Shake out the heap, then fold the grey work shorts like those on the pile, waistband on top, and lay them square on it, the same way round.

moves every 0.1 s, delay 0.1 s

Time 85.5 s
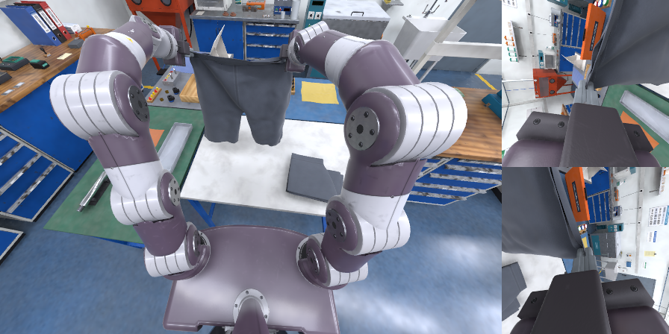C557 R526570409497549587506413549003e538537290 L441571422518549586494587452003e442540303

hold
hold
hold
hold
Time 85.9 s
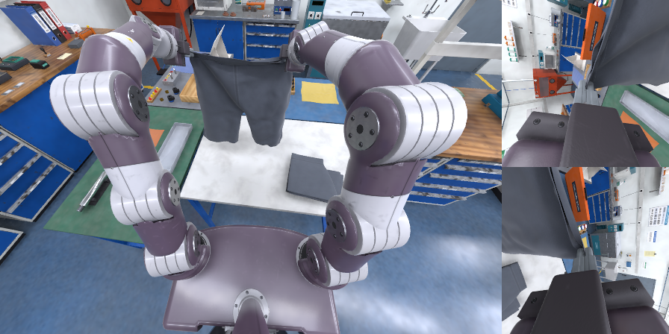C557 R526570409497549587506413549003e538537290 L441571422518549586494587452003e442540303

hold
hold
hold
hold
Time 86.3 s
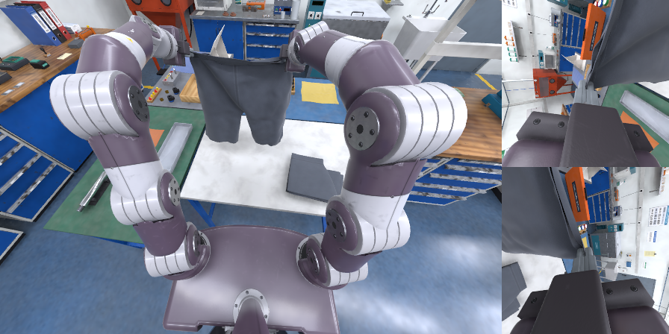C557 R526570409497549587506413549003e538537290 L441571422518549586494587452003e442540303

hold
hold
hold
hold
hold
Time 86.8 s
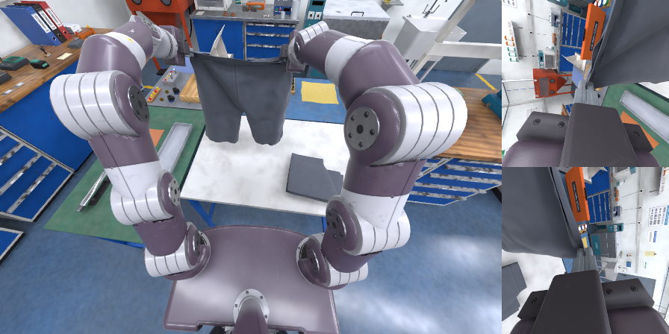C557 R526570409497549587506413549003e538537290 L441571422518549586494587452003e442540303

hold
hold
hold
hold
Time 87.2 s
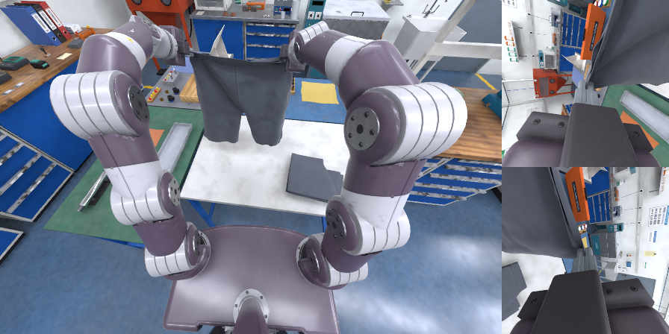C557 R526570409497549587506413549003e538537290 L441571422518549586494587452003e442540303

hold
hold
hold
hold
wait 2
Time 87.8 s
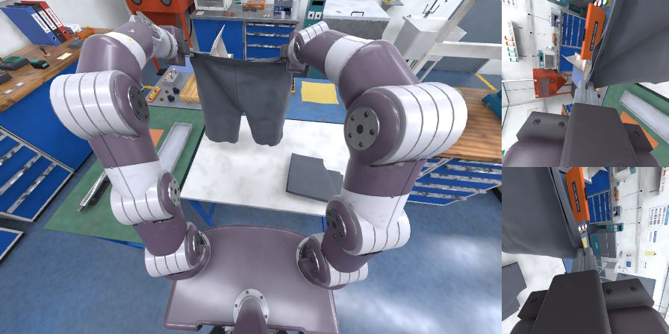C557 R526570409497549587506413549003e538537290 L441571422518549586494587452003e442540303

hold
hold
hold
hold
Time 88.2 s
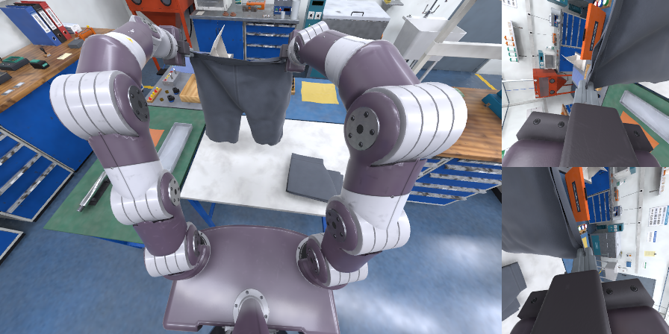C557 R526570409497549587506413549003e538537290 L441571422518549586494587452003e442540303

hold
hold
hold
hold
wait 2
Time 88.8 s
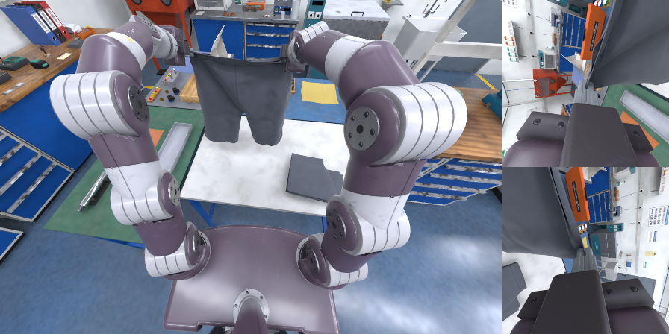C557 R526570409497549587506413549003e538537290 L441571422518549586494587452003e442540303

hold
hold
hold
hold
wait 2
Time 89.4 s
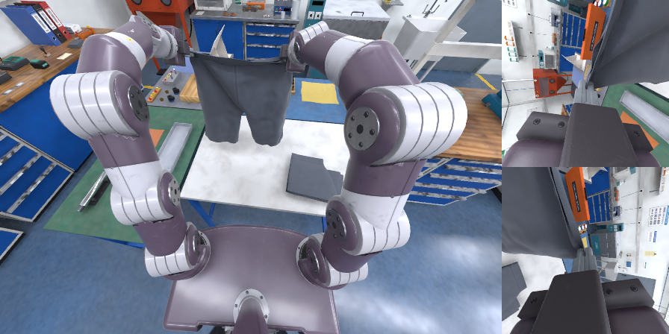C557 R526570409497549587506413549003e538537290 L441571422518549586494587452003e442540303

hold
hold
hold
hold
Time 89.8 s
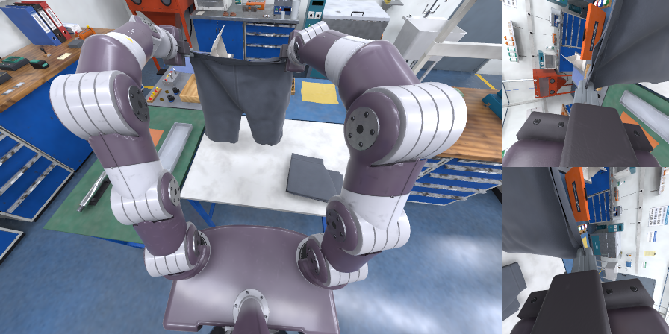C557 R526570409497549587506413549003e538537290 L441571422518549586494587452003e442540303

R502498515505499500500 L501498515505500499500
R504499533510497500500 L502498533510500499500
R506505546513498500500 L504503547513500499500
R508508550514499499500 L505506551514500498500
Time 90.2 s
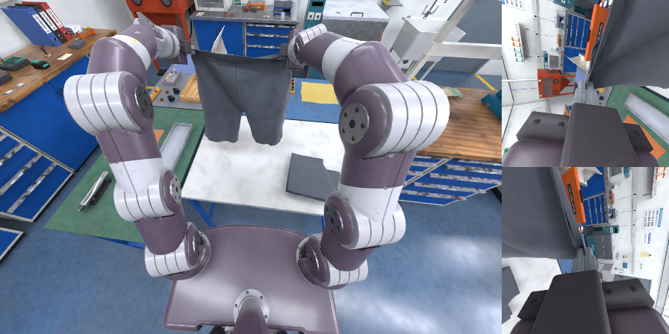C557 R527570420495541591505409542003e538541301 L442571432518541589495591459003e441546314

R509509549514500499500 L505507550514500498500
R509508546514500499500 L506507546513500499500
R509510539512500499500 L506509540511500499500
R509513533509500499500 L504512534509500499500
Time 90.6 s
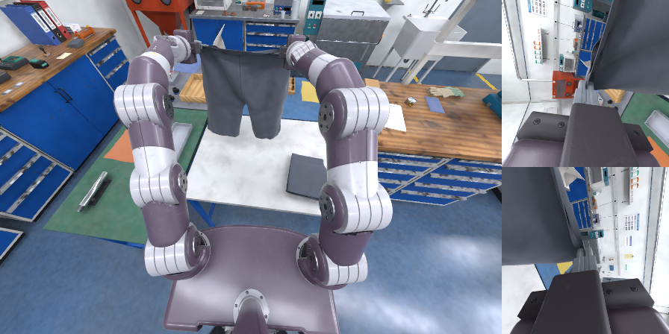C557 R529575438495526596503404526003e538553312 L444576451520526594496596474003e441559326

R507519524 L503517525
R504524514500501500500 L501524515501500500500
R502529500495501501500 L499529500496500500500
R500533487491500501500 L498533486491500501500
